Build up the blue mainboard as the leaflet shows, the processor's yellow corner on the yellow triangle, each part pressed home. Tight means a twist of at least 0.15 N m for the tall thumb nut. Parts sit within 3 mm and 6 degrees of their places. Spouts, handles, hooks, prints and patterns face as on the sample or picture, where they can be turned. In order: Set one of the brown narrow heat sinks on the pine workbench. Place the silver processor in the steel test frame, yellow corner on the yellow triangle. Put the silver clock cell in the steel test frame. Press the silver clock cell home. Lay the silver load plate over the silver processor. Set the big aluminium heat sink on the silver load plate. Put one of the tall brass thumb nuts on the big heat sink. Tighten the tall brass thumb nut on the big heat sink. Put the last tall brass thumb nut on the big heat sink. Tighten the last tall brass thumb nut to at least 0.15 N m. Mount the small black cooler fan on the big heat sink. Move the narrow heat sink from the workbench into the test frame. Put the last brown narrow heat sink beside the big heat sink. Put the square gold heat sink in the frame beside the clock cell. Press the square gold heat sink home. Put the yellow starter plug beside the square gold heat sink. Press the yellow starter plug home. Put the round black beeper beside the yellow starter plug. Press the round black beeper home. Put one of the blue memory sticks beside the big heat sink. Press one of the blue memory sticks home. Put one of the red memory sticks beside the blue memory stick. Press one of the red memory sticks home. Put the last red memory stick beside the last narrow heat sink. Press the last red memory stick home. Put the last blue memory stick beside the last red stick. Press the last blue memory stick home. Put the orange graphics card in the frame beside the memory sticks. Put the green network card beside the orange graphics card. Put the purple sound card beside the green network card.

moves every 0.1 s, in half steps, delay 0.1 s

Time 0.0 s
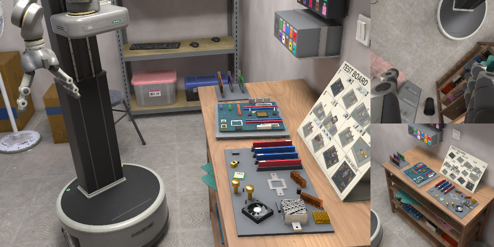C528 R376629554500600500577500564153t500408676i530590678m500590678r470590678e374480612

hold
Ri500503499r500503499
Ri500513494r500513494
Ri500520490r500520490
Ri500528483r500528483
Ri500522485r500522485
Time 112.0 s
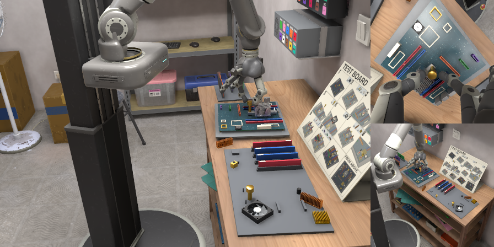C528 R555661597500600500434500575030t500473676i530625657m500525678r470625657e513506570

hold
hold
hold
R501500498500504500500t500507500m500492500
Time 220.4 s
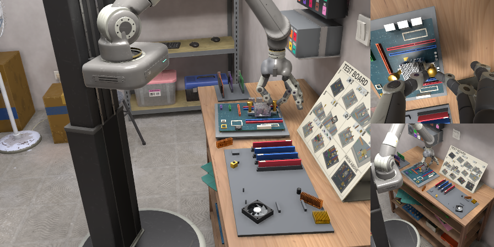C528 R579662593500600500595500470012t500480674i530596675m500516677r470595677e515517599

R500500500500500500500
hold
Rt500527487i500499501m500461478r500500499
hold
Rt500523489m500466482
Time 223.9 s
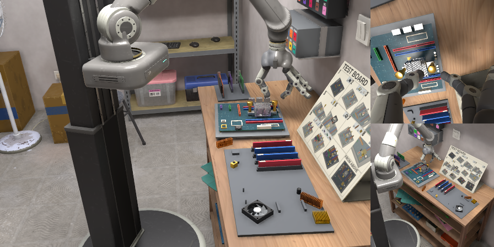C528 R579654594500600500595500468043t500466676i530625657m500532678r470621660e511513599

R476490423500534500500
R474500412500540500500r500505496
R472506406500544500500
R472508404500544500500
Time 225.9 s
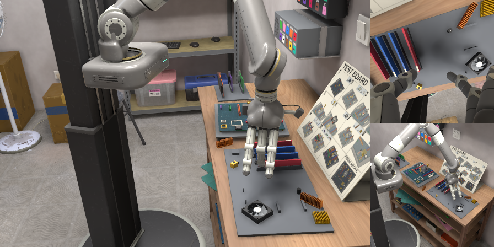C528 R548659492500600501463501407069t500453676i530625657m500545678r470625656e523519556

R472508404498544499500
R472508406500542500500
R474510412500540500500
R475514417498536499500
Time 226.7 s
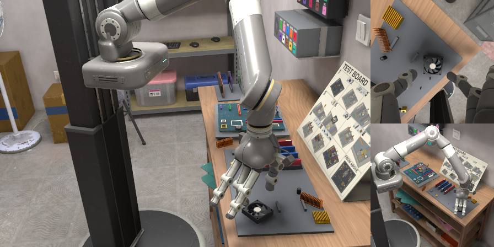C528 R538666456500600501419501442069t500453676i530625657m500545678r470625656e527537532

hold
hold
R500500500
R500504500500502500500
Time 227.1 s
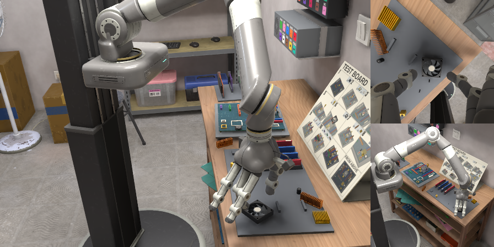C528 R537667455500600500419500442069t500453676i530625657m500545678r470625656e527537532

R499514502
R497526501499502502500
R497538501
R500540500
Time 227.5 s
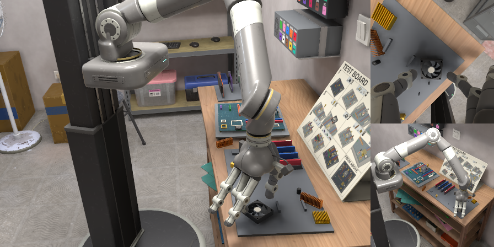C528 R537671455500600500418499443069t500453676i530625657m500545678r470625656e527539532

R500530500
R500516500
hold
hold
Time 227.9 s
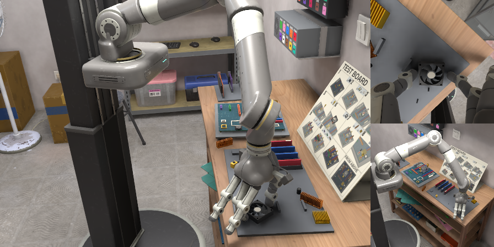C528 R537677456500600500418499443069t500453676i530625657m500545678r470625656e528543530

Rt500503500m500498500
Rt500511500m500489500
Rt500504500m500494500r500498501
Rm500499500r500499500
R500500500t500503499m500496499
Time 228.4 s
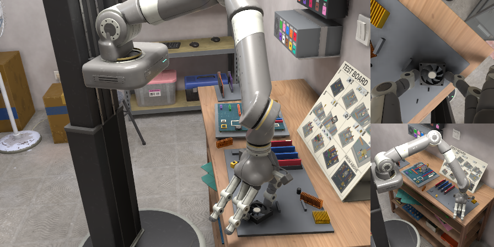C528 R537677456500600500418499443059t500457676i530625657m500540678r470623658e528543530

Rt500512497i500497503m500482496r500497503
Rt500520495i500493506m500470492r500496504
Rt500522494i500491508m500468490r500492506
R500498500t500523494i500492506m500468490r500492506
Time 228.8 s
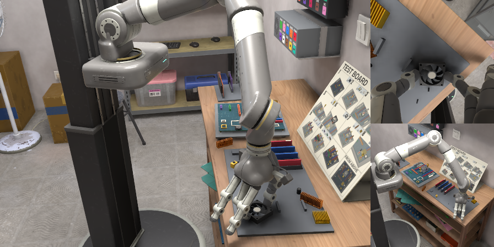C528 R537677456500600500418499443054t500459675i530620661m500537677r470621660e528543530

R500484500t500523495i500492506r500492506
R501468503i500493505r500492505
R504464524500496500500t500522495r500492505
R510468553500490500500r500492505e503464546
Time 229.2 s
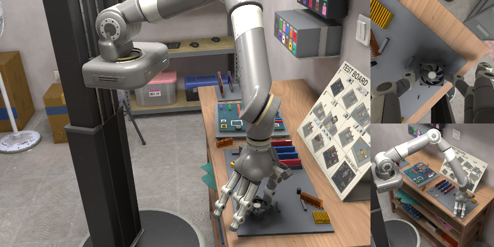C528 R537672456500600500418499443054t500460675i530608671m500537677r470611667e528541531

R518476576500486500500i500501499r500493504e505464561
R521482590502484501500r500493504
R520486596502482501500r500493504
R520488598500482500500
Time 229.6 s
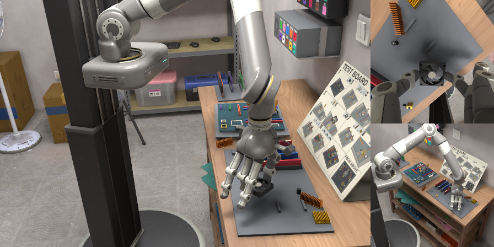C528 R542667477500600500426500433054t500460675i530603673m500537677r470601673e528530547

R522488599500482500500r500494503
R522488599502482501500
R520488598502482501500
R519488600502482501500
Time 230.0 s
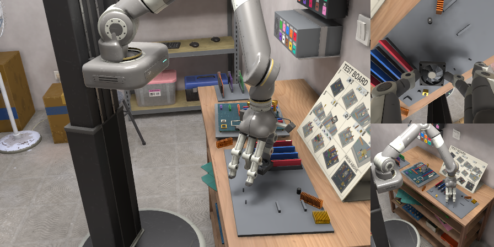C528 R546665496500600500435500424054t500460675i530603673m500537677r470596675e526524559

R521488601500482500500
R522488599500482500500
R520488598502482501500
R522488599502482501500e480486568
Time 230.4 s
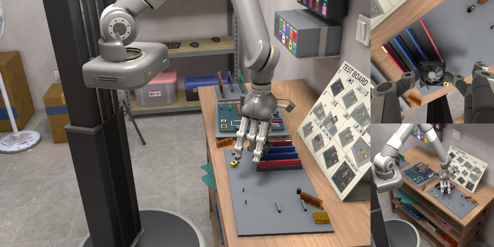C528 R551662521500600500448500415054t500460675i530603674m500537677r470596675e521516577

R521490601502482501500
R522488599500482500500
R520488598500482500500
R520488598502482501500
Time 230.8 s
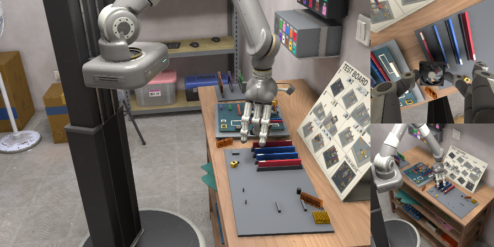C528 R556659544500600499461499408054t500460675i530603674m500537677r470596675e515513592

R522488599502482501500
R522488599500482500500
R520488598501482498500
R520488598501480498500
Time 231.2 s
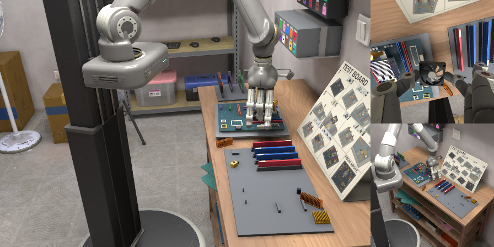C528 R561656566500600500474500404054t500460675i530603674m500537677r470596675e508512603

R520490598502482501500
R521490597502482501500
R520494591500484500500e478512545
R517500580500486500500e484516542
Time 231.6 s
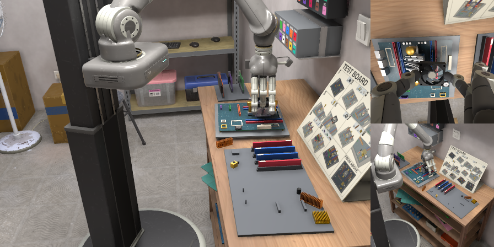C528 R565654585500600500486500401054t500460675i530603674m500537677r470596675e504512611

R511514556500490500500
R505526526503494499500
R503522507503498499500
hold
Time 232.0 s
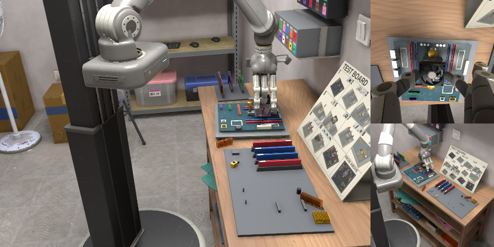C528 R567658596500600500493500400054t500460675i530603674m500537677r470596675e503516617

hold
hold
hold
R498506499
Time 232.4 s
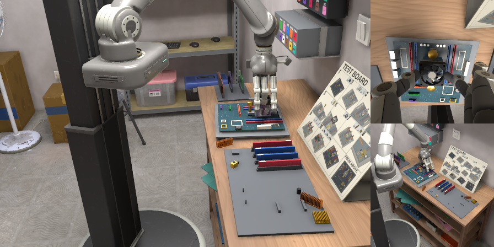C528 R567659596500600500493500400054t500460675i530603674m500537677r470596675e504517617

R497514501
R499516502
R500512500
R500506500
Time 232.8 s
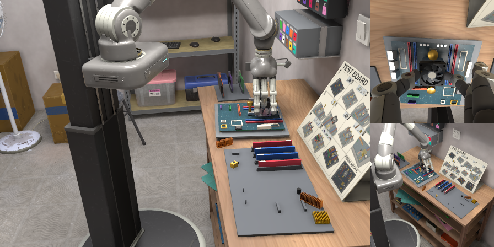C528 R567661596500600500492500400054t500460675i530603674m500537677r470596675e505518617

hold
hold
R500508500t500526493m500462487
R500516500t500536487i500506496m500448476
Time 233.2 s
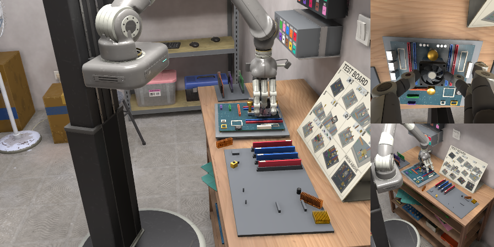C528 R567662596500600500492500400054t500460675i530603674m500537677r470596675e505518617

R499522502t500538486m500446475
R499530502t500538486i500505497
R500534500r500499501
R500538500499498502500
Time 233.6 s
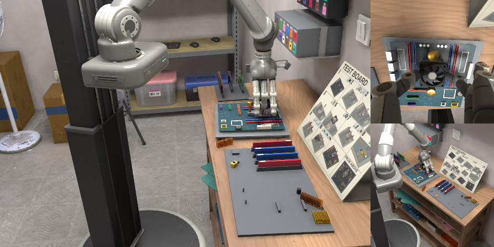C528 R567663596501600500492500400052t500462675i530605672m500537676r470596675e506519617

hold
R498536499499500502500
R498526499
R498516499
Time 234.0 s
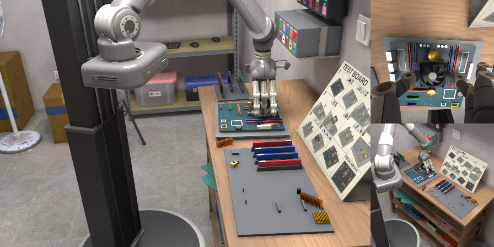C528 R567663596501600500493500400052t500462674i530608671m500538676r470595676e506519618

R498514499
hold
hold
R499508497t500528492m500457485
R499504497t500510498m500484497
